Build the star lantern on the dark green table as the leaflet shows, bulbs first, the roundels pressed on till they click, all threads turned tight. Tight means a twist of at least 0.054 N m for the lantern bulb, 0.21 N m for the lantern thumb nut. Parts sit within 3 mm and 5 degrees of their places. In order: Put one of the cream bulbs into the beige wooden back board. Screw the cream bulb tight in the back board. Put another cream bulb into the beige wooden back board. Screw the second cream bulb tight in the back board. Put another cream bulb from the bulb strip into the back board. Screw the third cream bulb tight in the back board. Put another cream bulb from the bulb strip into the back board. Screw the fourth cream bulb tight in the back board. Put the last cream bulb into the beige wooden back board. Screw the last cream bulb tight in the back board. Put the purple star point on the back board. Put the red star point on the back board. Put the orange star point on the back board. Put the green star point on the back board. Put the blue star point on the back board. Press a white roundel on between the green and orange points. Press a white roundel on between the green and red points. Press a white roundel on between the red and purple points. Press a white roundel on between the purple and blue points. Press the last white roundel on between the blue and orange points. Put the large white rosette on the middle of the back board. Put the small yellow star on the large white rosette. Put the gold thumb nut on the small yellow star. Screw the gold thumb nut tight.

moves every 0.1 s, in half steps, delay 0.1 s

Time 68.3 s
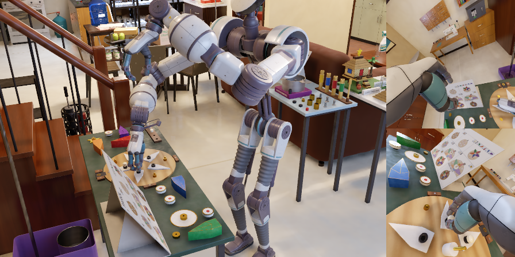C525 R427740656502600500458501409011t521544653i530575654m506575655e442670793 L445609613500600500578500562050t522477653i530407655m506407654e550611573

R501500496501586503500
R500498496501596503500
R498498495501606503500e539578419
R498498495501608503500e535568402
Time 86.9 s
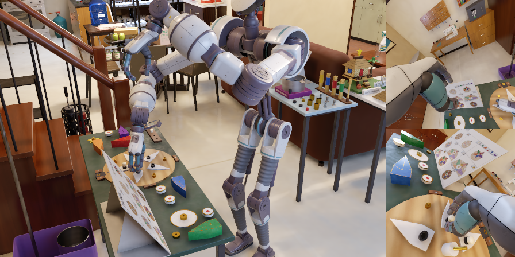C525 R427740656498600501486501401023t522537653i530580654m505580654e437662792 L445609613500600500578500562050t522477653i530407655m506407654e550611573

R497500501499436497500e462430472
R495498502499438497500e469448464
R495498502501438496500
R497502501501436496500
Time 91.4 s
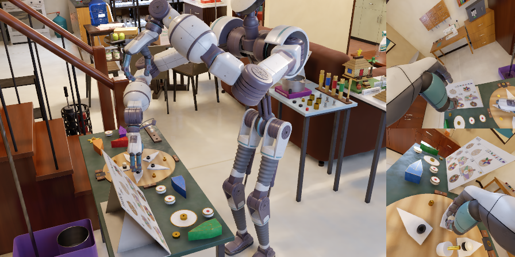C525 R427741656501600501483501401010t521543652i530572654m506574654e437662791 L445609613500600500578500562050t522477653i530407655m506407654e550611573

R500500500499572502500
R498500499499580502500
R498500499501590503500
R498498499501600503500e531574439
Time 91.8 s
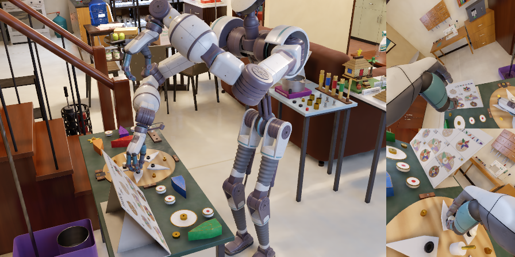C525 R427741655502600499434501425009t519543652i530571654m506575655e443675788 L445609613500600500578500562050t522477653i530407655m506407654e550611573

R496498500501602503500
R495498502503594503500t504513497i499494498m501488496e529560417
R496500505506578502500
R497500507506562502500i500498499m501486494
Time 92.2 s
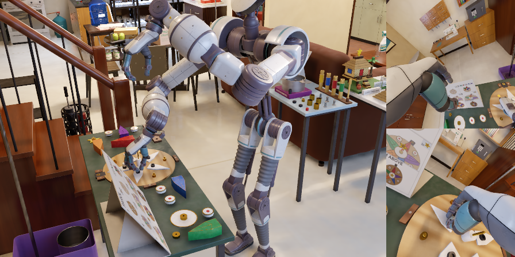C525 R427741653501600498401501484006t522545652i530565652m506577656e449688772 L445609612500600500578500562050t522477653i530407655m506407654e550611573

R497500507504544501500t501513496m500486494
R496498509503522503500
hold
hold
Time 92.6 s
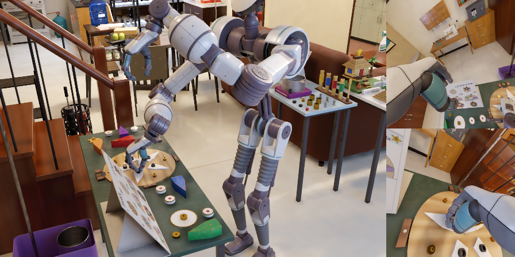C525 R426741653500600499400500509004t523545652i530563651m505576655e452691766 L445609612500600500578500562050t522477653i530407655m506407654e550611573

R499500508502502501500t500512496i500501501m501488495
Rt500505498m500495498
Rt500499500i500501500m500501500
hold
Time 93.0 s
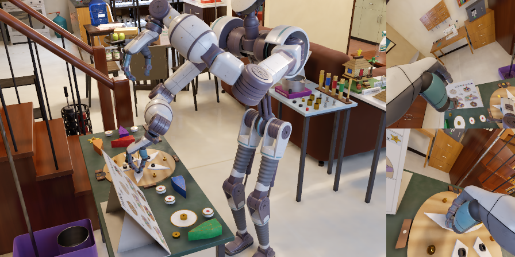C525 R426741653500600499401500510006t524544653i530563651m505578656e452692766 L445609613500600500578500562050t522477653i530407655m506407654e550611573

Rt500499500i500502500m500501500
R498496510i500502500
R496484509t500498500i500504501m500502500
R498468510502498501500t499493500i500511501m500505499e485484505
R499452519502490501500t498488500i500519502m501508499
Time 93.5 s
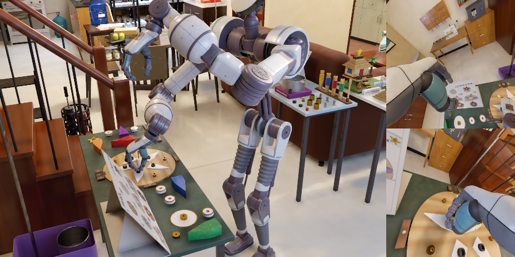C525 R426738654500600500400500510012t524541653i530568652m505580655e451690767 L445609613500600500578500562050t522477653i530407655m506407654e549611573

R503446531500480500500t498486500i499520502m501509499
R502454561501464498500t499491501i499513502m500505500
R503468589501450498500
R506484610500440500500e510448670
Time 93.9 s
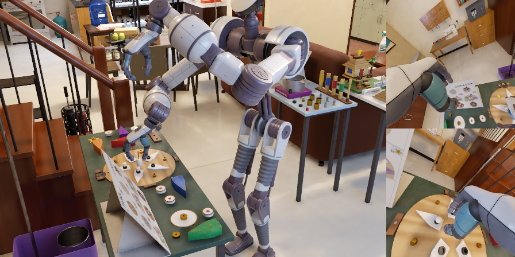C525 R427728666500600500401500485039t522528653i530587654m506588655e447681785 L445609613500600500578500562050t522477653i530407655m506407654e549611573

R506492614500434500500m500499500e539458679
R507498613499434497500e553454671
R506498605499434497500e554438657
R507504602500434500500e549424642
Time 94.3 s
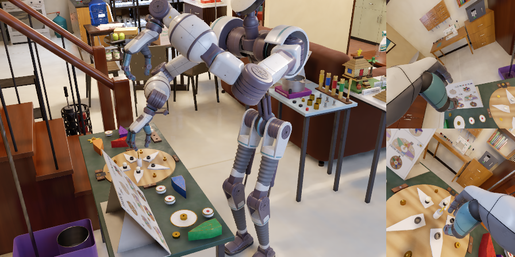C525 R428727690500600501420500440038t522528654i529587655m506587655e456671820 L445609613500600500578500562050t522477653i530407655m506407654e550611573

R505504601498434499500e542406627
R505506601499432497500e534392608
R501502595498436499500e521380584
R502502587498440499500e501366556
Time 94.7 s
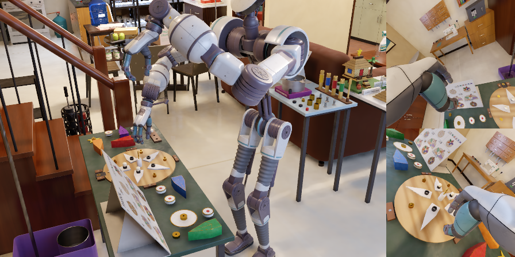C525 R430727710499600501458500409038t522528654i529587655m506587655e463649843 L445608613500600500578500562050t522477653i530407655m506407654e550611573

R505504579499444497500e486362531
R500502571501452498500e483378515
R499504566501458498500
R499504562501460498500
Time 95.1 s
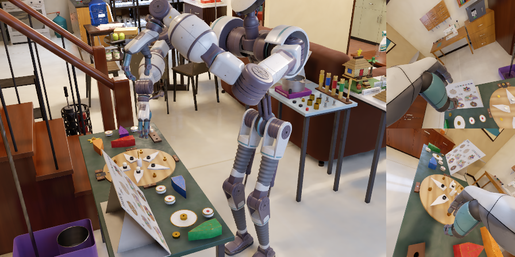C525 R431727726499600500494500400038t522528654i529587655m506587655e460623848 L445609613500600500578500562050t522477653i530407655m506407654e550611573

R500504565501458498500
R503504568501456498500
R502504570501456498500
R503506574501454498500
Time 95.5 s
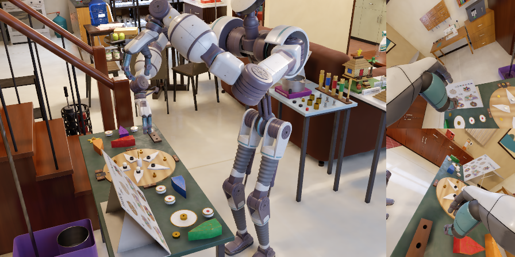C525 R431728740499600500525500403038t522528654i529587655m506587655e461612849 L445609613500600500578500562050t522477653i530407655m506407654e549611573

R503510589501446498500
R503512607501438498500
R504518609503440499500
R506524599503448499500
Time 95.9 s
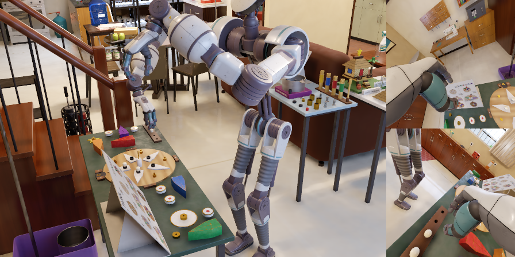C525 R432729760499600499562500422038t522528654i529587655m506587655e461605849 L445609613500600500578500562050t522477653i530407655m506407654e550611573

R504528571503462497500
R502530539503476497500
R502526518503486499500
R500516506
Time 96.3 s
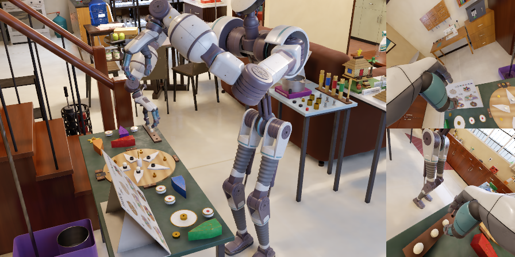C525 R433735770500600499577500436038t522528654i529587655m506587655e461608849 L445609613500600500578500562050t522477653i530407655m506407654e549611573

R500506500
R500504500
hold
hold
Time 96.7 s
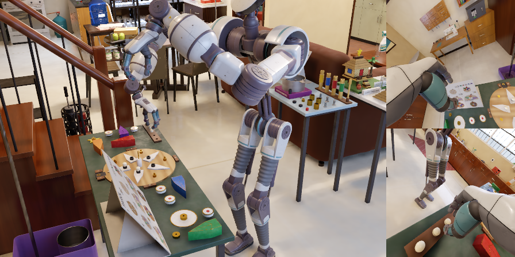C525 R433736770500600500577500436038t522528654i529587655m506587655e461610849 L445609613500600500578500562050t522477653i530407655m506407654e549611573

R499516497t500502500i500499500m500498500
R500532496t500506500i500496500m500495500
R500532496i500495500m500495500
R498522499t499501500i500498500m500499500
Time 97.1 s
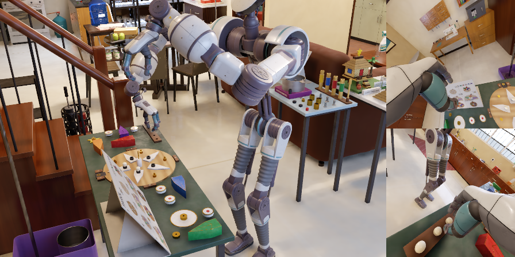C525 R433741770500600500577500436030t522533654i529584655m506583655e461615849 L445609613500600500578500562050t522477653i530407655m506407654e549611573

R500512500t500505499i500497499m500498499
R502508501t500501500i500499500m500499500
R500502500t500504499i500498500m500498500
Rt500508498i500495499m500497499
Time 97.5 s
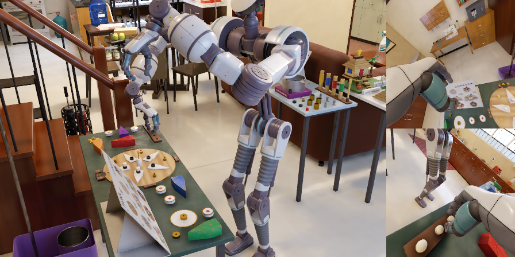C525 R433743770500600500577500436026t522535653i529582654m506582655e461617849 L445609613500600500578500562050t522477653i530407655m506407654e549611573

Rt500499500i500499500m500499500
Rm500501500
Rt499497501m500499501
R499500497t500503500i500497500m500495500
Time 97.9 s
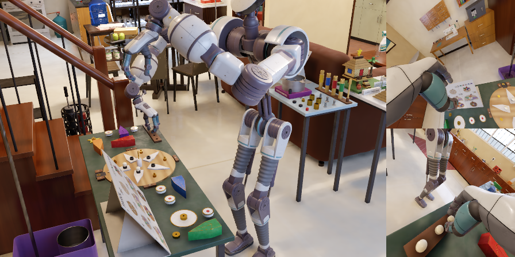C525 R433743770500600500577500436025t522536653i529580654m506581654e461617849 L445609613500600500578500562050t522477653i530407655m506407654e549611573

Rt500504500
Rt500504500i500496500m500494500
R501500498t500503500i500496500m500495500
Rt500503500m500495500
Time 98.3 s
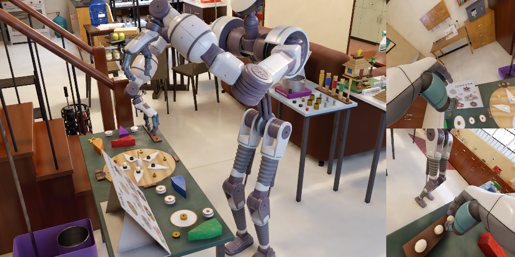C525 R433743769500600500577500436015t522540653i529576654m506574655e461618849 L445609613500600500578500562050t522477653i530407655m506407654e549611573

R500500500t500501500i501496500m500500499
Ri501500500m500499499
Rt500505499i500498499m500498499
Rt501509497i499496498m500496499
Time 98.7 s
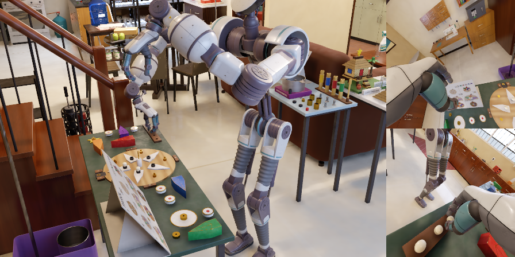C525 R433743769500600500577500436013t522540653i530575654m505573654e461618849 L445609613500600500578500562050t522477653i530407655m506407654e549611573

Rt500508498
R500498500i500496499m501496499
R500484500
R501468498
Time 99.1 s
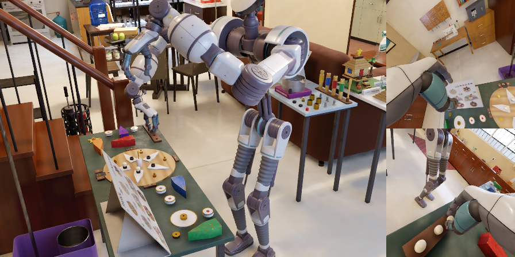C525 R433742769500600500577500436011t522542653i530574654m506573655e461616849 L445609613500600500578500562050t522477653i530407655m506407654e549611573

R501454486500492500500
R503450465500482500500
R508458432500470500500
R509470402500460500500t500509497i500495498m500496498
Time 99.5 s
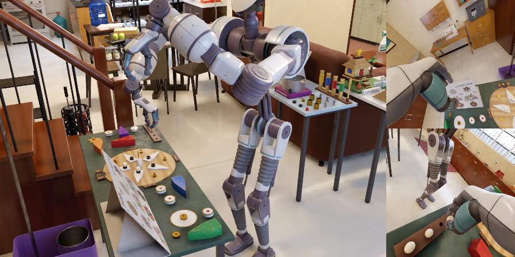C525 R434732762499600499585500447011t522542653i530574654m506572655e461618849 L445609613500600500578500562050t522477653i530407655m506407654e549611573

R509482392501454498500t500510497i500494498m500495498
R507490389502452501500
R509494385502450501500
R511496380502444501500
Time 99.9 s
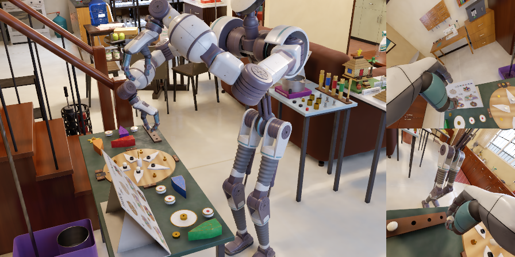C525 R436729739500600499598500479010t522542653i530573654m506572655e457652835 L445609613500600500578500562050t522477653i530407655m506407654e549611573

R511498373502440501500
R512500367501436503500
R514500366501436503500
R513500376503440503500
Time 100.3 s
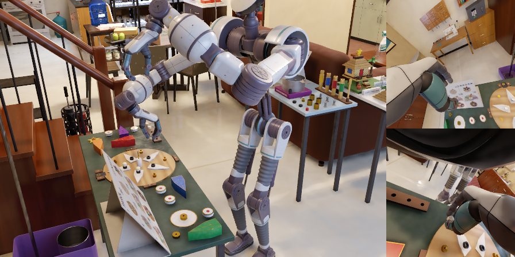C525 R438729712501600499597500525010t522542653i530573654m506572655e448674804 L445609613500600500578500562050t522477653i530407655m506407654e549611573

R513500387501446503500e462520356
R513502387501448503500e453484363
R512504382501448503500e450460360
R513508385502450501500e457456365
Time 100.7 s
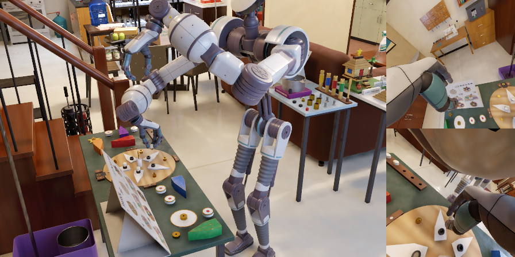C525 R440730687500600500580500560010t522542653i530573654m506572655e439673774 L445609613500600500578500562050t522477653i530407655m506407654e550611573

R512512395500458500500e465450376
R510518420499470502500e475452406
R503518449499480502500e484460438
R502520479498490499500e491474468
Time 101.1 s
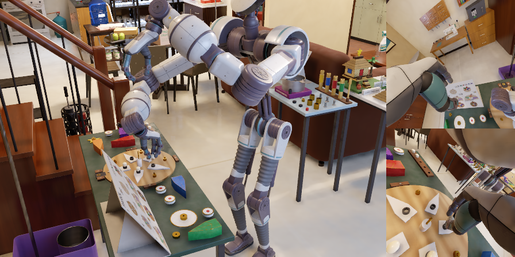C525 R442733669500600501563499578010t522542653i530573654m506572655e433663752 L445609612500600500578500562050t522477653i530407655m506407654e550611573

R502514494498496499500e493482491
R500506500e492482499
Rt501508498i499496499e494484500
R500502500t500506498i499497499m500496498
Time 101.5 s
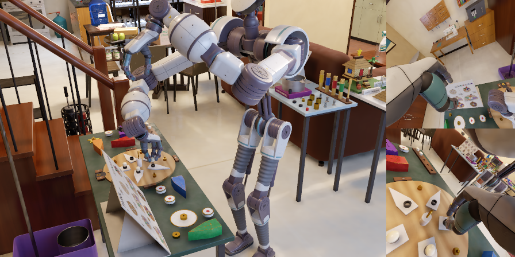C525 R442736669500600500561500579010t522542653i530574654m506572655e432660750 L445609613500600500578500562050t522477653i530407655m506407654e550611573

hold
hold
hold
hold
Re494488498
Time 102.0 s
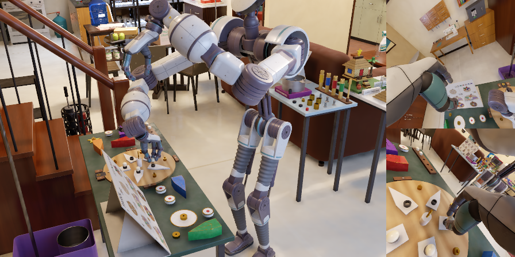C525 R442736669500600500561500579011t522542653i530574654m505572654e432659750 L445609613500600500578500562050t522477653i530407655m506407654e550611573

R500502500
R500504500e493484495
R500508500e493482495
R498510499e494482493
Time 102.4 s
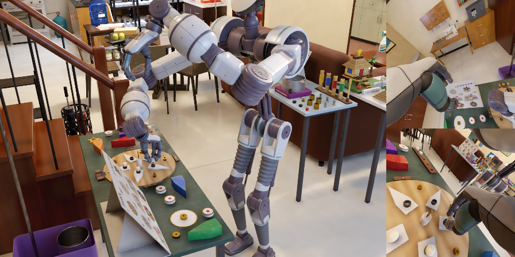C525 R442736669500600500561500579011t522542653i530574654m505572654e430656749 L445609613500600500578500562050t522477653i530407655m506407654e550611573

R500510500500502500500e495486496
R500506500500510500500e493482502
R499502502500524500500e494488510
R499502502500546500500
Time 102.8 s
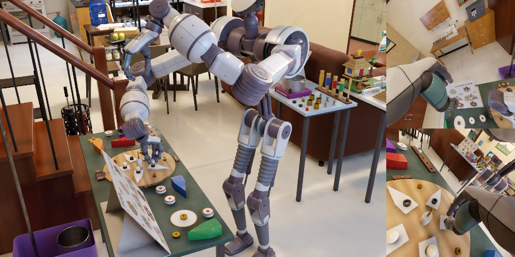C525 R442738669500600500566500575011t522542652i530574654m505572654e429653749 L445609613500600500578500562050t522477653i530407655m506407654e550611573

R501502503498568499500t499508498i500496499
R501504503498592499500t500510498i500495499
R500504504498608499500m501496499
R503502503496616499500t500510497
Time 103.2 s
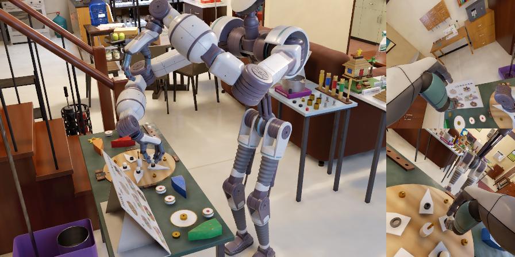C525 R442738669499600501596501529010t522542653i530574654m505572654e430657764 L445609613500600500578500562050t522477653i530407655m506407654e550611573

R503504503496616499500i500494498m501495498
R501502503497612497500e517498619
R501502503496608499500
R502500501496596499500
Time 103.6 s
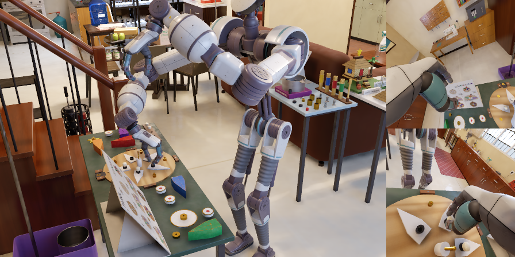C525 R443738669499600502585502448010t522542653i530573654m506572654e433657787 L445609613500600500578500562050t522477653i530407655m506407654e550611573

R502500501494582498500
R502500501496572500500e514482562
R504498501496568500500e518496552
R504498500496566500500e530528549
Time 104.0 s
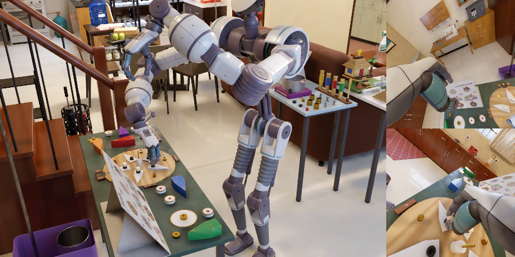C525 R443738669500600501541501409010t522542653i530573654m506572654e437655800 L445609613500600500578500562050t522477653i530407655m506407654e550611573

R504500500498564499500e541556544
R503498499497564501500
R501500498497566501500
R501498498499570502500
